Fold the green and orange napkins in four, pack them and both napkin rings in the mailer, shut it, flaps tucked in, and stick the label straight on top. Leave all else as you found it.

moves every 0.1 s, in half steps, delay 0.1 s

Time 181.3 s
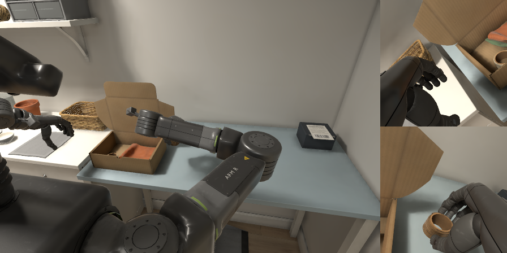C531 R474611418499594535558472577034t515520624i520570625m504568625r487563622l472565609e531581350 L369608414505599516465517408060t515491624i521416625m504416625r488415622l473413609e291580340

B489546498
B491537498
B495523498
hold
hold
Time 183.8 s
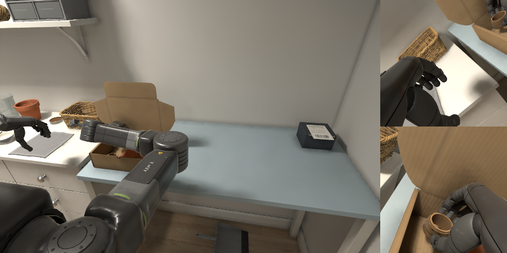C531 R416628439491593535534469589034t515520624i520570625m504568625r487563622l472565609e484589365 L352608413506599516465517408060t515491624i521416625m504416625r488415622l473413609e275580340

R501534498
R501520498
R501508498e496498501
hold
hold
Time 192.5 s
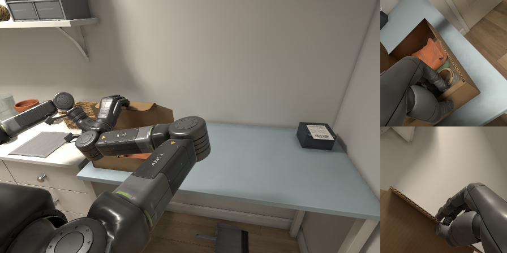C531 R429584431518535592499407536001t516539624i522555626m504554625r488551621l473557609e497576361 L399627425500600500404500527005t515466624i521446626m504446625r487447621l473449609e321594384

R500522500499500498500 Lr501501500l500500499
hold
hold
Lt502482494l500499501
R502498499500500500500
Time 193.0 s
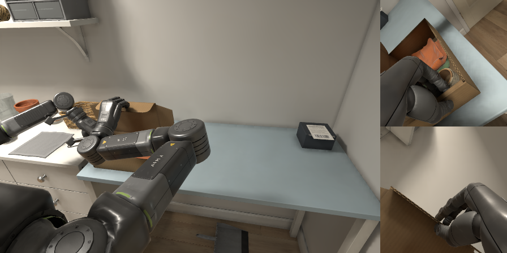C531 R429585430518532593498406533001t516539624i521556627m504555625r487552621l473557609e497577361 L399627425500600500404500527005t514466624i521446626m504446625r488447622l473449608e321594384

Rm501493497r501498499
hold
hold
hold
R501498498500500500500
hold
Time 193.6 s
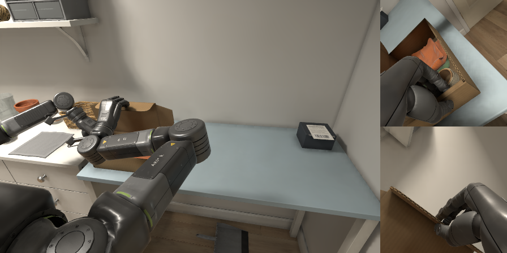C531 R429584430518531594498405532000t516540624i521555627m505554625r488552621l473557609e497577361 L399627425500600500404500527005t515466624i521446626m504446625r488447622l473448609e321594384

hold
hold
R501498498500500500500
hold
Rt502513496i499487495r500498499
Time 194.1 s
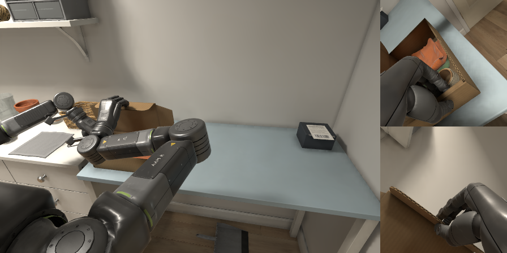C531 R429583430517530594497405531000t516540624i521554627m505554624r488552621l473557609e498577361 L399627425500600500404500527005t515466624i521446626m504446625r488447622l473448609e321594384

hold
Rt502511496i499489496 Lt502484495i500508497m500503498l500501500
R501512502496502499500t501505498i500496498m500498499r500499500 Lt501493498i500503499m500501499r500501500
R502524506490502501500t500500499i500501500m500501500r500501500 Lt500501500i500499500m500499500r500499500l500499500
R502524506t500499500i500501500m500501500l500501500 Lt500501500l500498500
R503516503494500500500t500499500i500501500m500501500r500502500l500503500 Lt500502500i500498500m500498500r500498500l500497500
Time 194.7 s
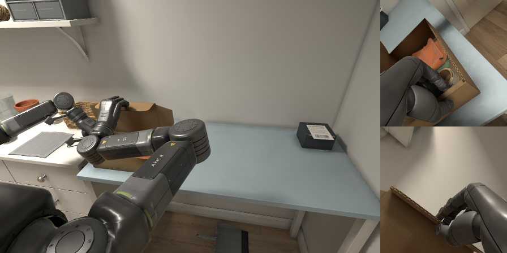C531 R429585430518533593498406533004t516538624i521557627m505556625r488553621l473557609e497578361 L399627425500600500404500527007t515467624i521444626m504445625r488447622l473448609e321594384

Rt500498500i500500499m500500499r500502500l500504500 Lt500502500i500498500m500498500r500497500l500497500
Rt500496500i500502499m500502499r500505500l500505500 Lt500504500i500495500m500495500r500494500l500495500
R501504502t500489500i500512499m500508499r500513500l500509500 Lt500508500i500489500m500488500r500488500l500488500
Rt500485500i499517498m500516499r500517500l499513500 Lt501511500i500485500m500485500r500484500l500484500
Ri499514496m500516499l500511500 Lt501508500l500488500
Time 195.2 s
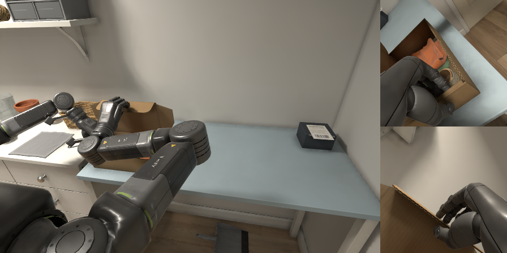C531 R429586431518534592498406535020t516531624i521567627m505565625r488563622l473566609e497579361 L399627425500600500404500527022t514474625i521436626m504437625r488437622l473438609e321594384

Ri500508496m499511499r500508500 Lt501503500l500490500
Rm499506499r500503500l500502500
Ri501500499m500499500 Lr500499500
Ri500497501m500494501
Ri500496501r500498500
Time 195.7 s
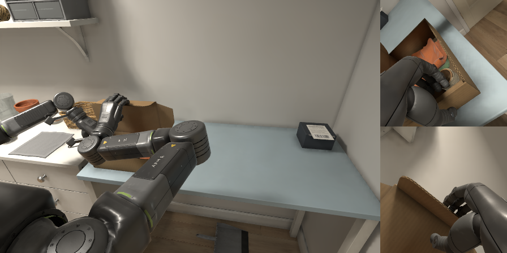C531 R429587431518534592498406535043t515521624i521579622m504579624r487576622l473574609e497579361 L399627425500600500404500527036t515479625i521427626m503428625r488428622l472426610e321594384

Ri500494502m500494501
Ri500494501m500494500r500498500
Ri500494502m500494500
hold
Ri501495500m500495499
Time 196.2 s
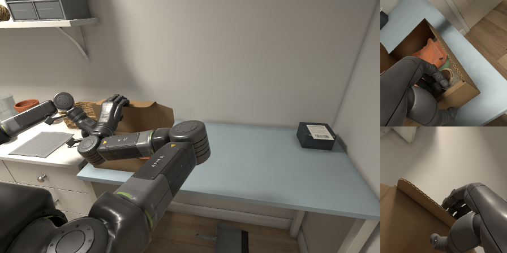C531 R429586431518534592498406535038t515521624i521574625m504573626r487573622l473574609e497579361 L399627425500600500404500527036t515479625i521427626m503428625r488427622l472425610e321594384

Ri501495500
Rm501496499
R502500499 L501496498
Rm501498499
R502498499i500497499m500498499
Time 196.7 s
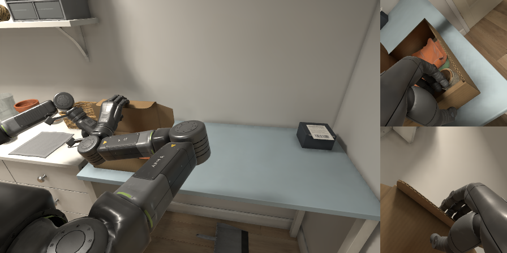C531 R429586431518534592498406535035t516521624i522572626m504571626r487573622l473574609e497579361 L399627425500600500404500527036t515479625i521427626m503428625r488427622l472425610e321594384

R500498494m500499499 L499490498
R500498485i499498499 L499482498
R498494473e498494501 L499464498
R497486463e500490500 L499448498500498500500
R511478461497500503500m499500499e516488491 L493430504497490497500
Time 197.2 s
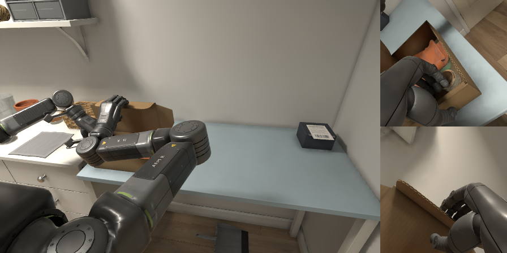C531 R428586427518534592498406535035t516521624i521572625m504571625r487573622l473574609e498577361 L399622425500600500404500527036t515479625i521427626m503428625r488427622l472425610e321591384

R535472464494500508500m499500500e537486478 L485422513492480494500
R563468475493498511500m499501500e565482460 L471414523486468489500i500501500
R587464484489496512500i500499500m500501501e587480441 L461410530483458484500
R603460490486496515500i500501500e596482423 L453406537482450482500
R604460492486496517500i500502500e593482412 L452406535480450483500
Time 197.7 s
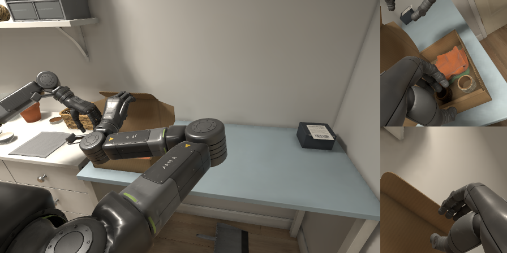C531 R442578421513542590504409542035t516521624i521570625m504572625r487573622l473574609e516573349 L392601430511599491401511499035t515479625i521428626m504428625r488427622l472425610e316583383

R604458492486496517500e586480403 L452404535480450483500
R606460491486496517500e580484397 L452406535480448483500
R598470498483494520500e563490404 L456416536480448483500
R585478506480494523500e545490420 L460424535480448483500
R565492516473492529500 L476452532480448483500
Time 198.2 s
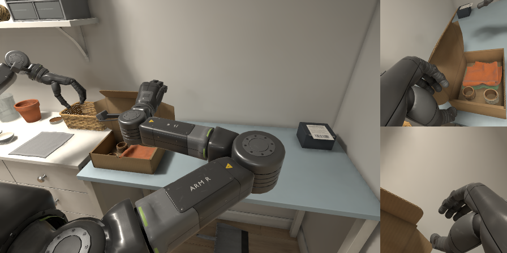C531 R468570420501556583517418555036t516521624i521572625m504572625r487573622l473574609e534569324 L381577440533593483415521452035t515479625i521428626m504428625r488427622l472425610e310575380

R547506526465490538500 L490482528480446481500
R533516534463488542500 L504506526480446481500
R527522536461488543500 L509518524480444481500
R527524536461488543500 L515522523480444481500
R527524536461488545500 L516522520480446481500e478504483
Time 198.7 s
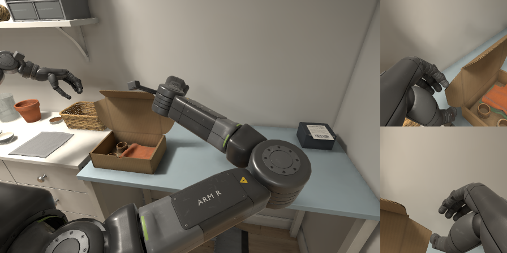C531 R478574427470575560533450580036t516521624i521572625m504572625r487573622l473574609e535567320 L381575448555583489453520414035t515478625i521428626m503428625r488427622l472425610e303577375

R527524536461490543500 L516522520480448481500
R522522533464490540500 L514520519480450483500
R516518525472490533500 L510516514485460486500
R511512517480494523500 L507510510491472490500
R504504507489496512500 L505504503494486495500
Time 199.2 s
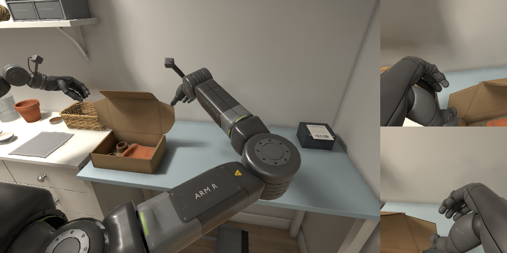C531 R484580435440573532536489593036t516521624i521572625m504572625r487573622l473574609e533568326 L385580454569573503495509401035t515478625i521428626m504428625r488427622l472425610e301577374

hold
R499500496
L499498498500500500500
hold
hold
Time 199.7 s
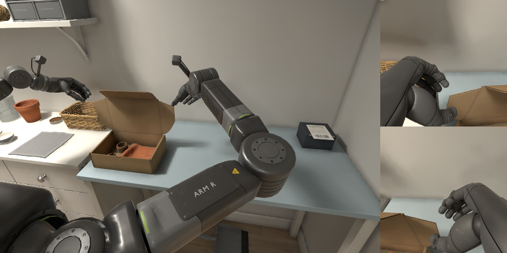C531 R484581435437572529535493593036t516521624i521572625m504572625r487573622l473574609e532568326 L385581454569572504499507400035t515478625i521428626m504428625r488427622l472425610e301577374

hold
L498498499
R498498499
hold
R499498498
hold
R499500498 L501500498
R494502502498502501500e497492503 L504502501498500501500
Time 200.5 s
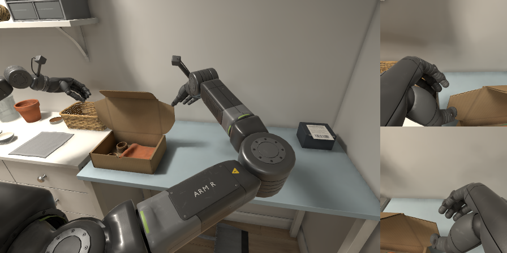C531 R484581436437572529535493593036t516521624i521572625m504572625r487573622l473574609e532568327 L385581455569572504499507400035t515478625i521428626m504428625r488427622l472425610e301577374

R490508507496502501500 L512508505496500501500
R483514513494502502500 L517514509494500502500
R480522516492500502500 L522520510492500502500
R476524518494500500500 L528524508492502502500
R475524514 L528526504
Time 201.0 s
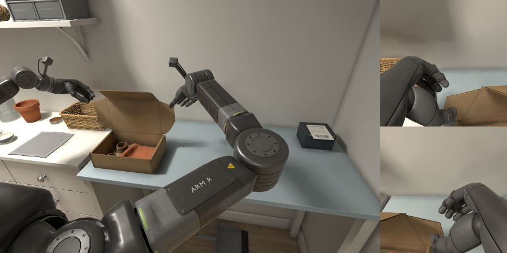C531 R480584438437573527536498593036t516521624i521572625m504572625r487573622l473574609e530568330 L389584456568573501499503400035t515478625i521428626m504428625r488427622l472425610e305578376

R474524510498500501500 L527526500
R479522506 L522522498
R484516503 L518514497
R490510501 L510508497
hold
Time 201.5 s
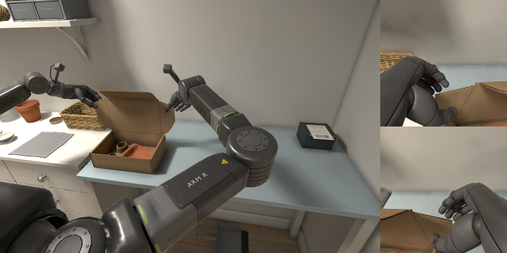C531 R475591442436573525536500593036t516521624i521572625m504572625r487573622l473574609e528569334 L395591457568573499498501400035t515478625i521428626m504428625r488427622l472425610e308580379

L499500498
L499498498
hold
hold
hold
R499496498
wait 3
Rt499504500i500497500m500495500r500495500l500495500 Lt500495500i500506500m500504500r500505500l500503500
Ri500496500 Li500507500m500505500l500504500
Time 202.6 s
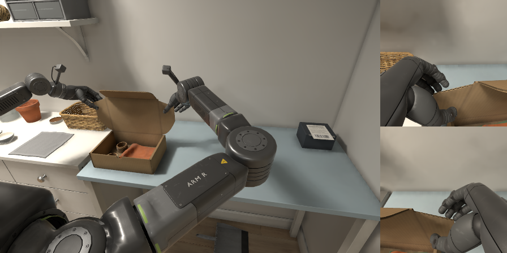C531 R474591442436573525536500593036t516521624i521572625m504572625r487573622l473574609e528569335 L396591457568573499498501400035t515478625i521428626m504428625r488427622l472425610e309580379

Rt500504500m500495500r500495500l500495500 Lt500495500i500507500r500505500
Rt500504500i500496500m500495500r500495500l500495500 Lt500495500i500507500m500505500r500506500l500505500
Ri500496500m500495500r500495500l500495500 Lt500495500i500507500m500505500r500505500l500505500
Rt500503500i500496500m500495500r500495500l500495500 Lt499495500i500507499m500505500r500506500l500505500
Rt500504500i500496500m500495500r500495500l500495500 Lt499496500i500507499m500505500r500506500l500506500
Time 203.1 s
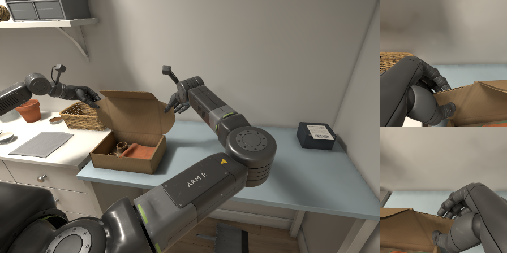C531 R474591442436573525536500593022t515527624i521566625m504563625r487565622l473566609e528569335 L396591457568573499498501400017t516470625i521440626m504436625r488436622l472433610e309580379

Ri500496500m500495500r500495500l500495500 Lt500495500i500506500m500505500r500506500l500506500
Rt500504500i500496500m500495500r500495500l500495500 Lt500495500m500505500r500506500l500506500
Rt500504500i500496500m500495500r500494500l500495500 Lt500495500i500505500m500505500r500506500l500506500
Rt500504500i500496500m500494500r500494500l500495500 Lt500495500m500505500r500506500l500506500
Rt500504500i500496500m500494500r500494500l500495500 Lt500498500m500505500r500501499l500506500
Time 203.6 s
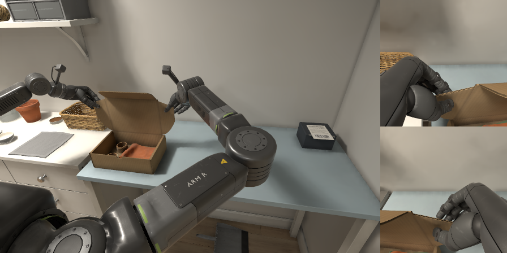C531 R474591442436573525536500593010t515532624i521560625m504556626r487557622l473558609e528569335 L396591457568573499498501400003t515464625i521448626m504444625r488444622l472442610e309580379

Rt500504500i500496500r500500499l500495500 Lt500500499m500505500
Rt500504500i500496500 Lt501492497i500504498m501500499r500503499l501506499
Rt500499500i500495500 Lt501485495i499507497m501501498r500502499
Ri500495500 Lt502480493i499509496m501502497
Rt500504499i500499500m500497499l500497500 Lr501503499l500501500
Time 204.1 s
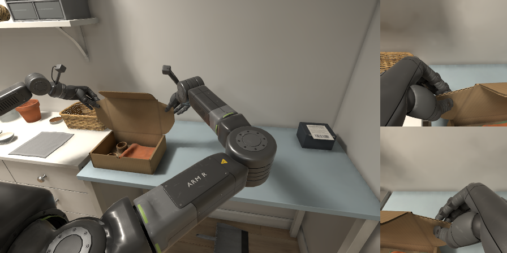C531 R474591442436573525536499593003t515534625i521553626m504552626r487556621l473553609e528569335 L396592457568573499498501400000t515462624i520449625m504446624r487445622l473450609e309580379

Rt501512497i500498498m501496498 Lt502483494m500503499
Rt501518494i500495497m501494497r500499500l500497500
Rt501517494m501493496 Li500510496r500504498
R499496496500504500500i500494498m500492496 L499498496499496498500
R497496490500510500500m500491496r501498500 L500498492499490498500e495492497
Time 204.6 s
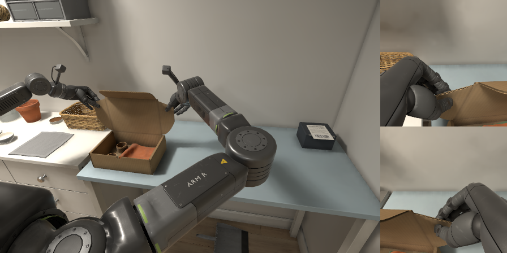C531 R474591442437573525536499593000t515538624i521551624m504552626r487556621l473549609e528569335 L396592457568573499498501400000t515462624i522449625m504447625r487446622l472450609e309580379

R494498485500518500500 L499496484500482500500
R489498478500528500500t502515495 L503496474500472500500
R484498474500536500500 L505498469498464501500
R477498471500542500500e493478504 L511498466498458499500
R472500475500542500500 L517498466499456498500
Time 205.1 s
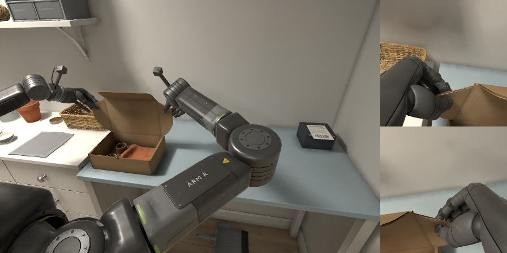C531 R473591438444573540557499582000t515538624i521551624m503552626r488555622l473549609e529567332 L395592453566573515522500402000t515461624i522450625m504447625r487445622l472450609e306578377

R464500477501544502500 L523498466500456500500
R459500483501544502500 L530498468500456500500
R458498485501544502500 L535498471499458498500t503486494i497512495
R457500490500542500500t502513495i499491496m501493496r500499499 L536500475501458498500e566486532
R457502490500538500500t500514495i499492496m501495497e443478555 L536500475502462499500
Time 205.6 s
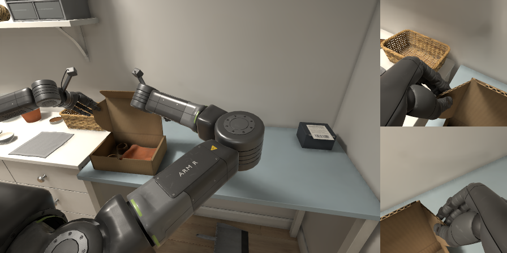C531 R467591434464572559585499552000t517538624i522554625m503549625r488554621l473549609e523563339 L399591447556573540559500419000t515460624i521447626m504447624r487448620l472450609e313576382

R459504487504532501500 L533504471504466499500t502487495r500500501
R465508479508522500500 L526510467508478498500
R471516471512512498500 L516516464511488497500m500501500
R475522464516502497500t497512495i499489496r500501500 L506522458516496497500
R478528463518498497500 L503528460516502497500m500499500r500501499
